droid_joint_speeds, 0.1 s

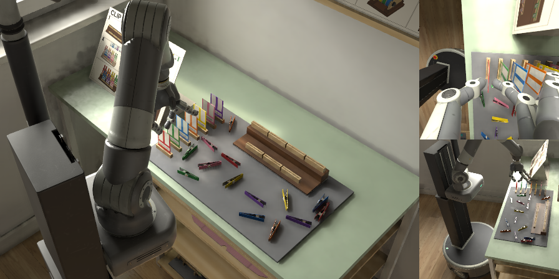R joints -35 26 19 117 -25 45 38, 356 365 128, 0 0 -100, 98 21 0, 13, tips 0 -19 176, 30 118 162, 0 17 178, -30 117 163. Torso joints 732. Base. Camera -231 -852 1361, 38 61 -69, 84 -54 0

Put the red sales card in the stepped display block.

[-0.02, 0.06, -0.03, 0.03, -0.01, -0.11, 0.06, 0.91, 0.000, 0.000, 0.000, 0.000, 0.009, -0.018, 0.000, 0.000, 0.000, 0.000, 0.000, 0.000, 0.000, 0.000, 0.000, 0.00]
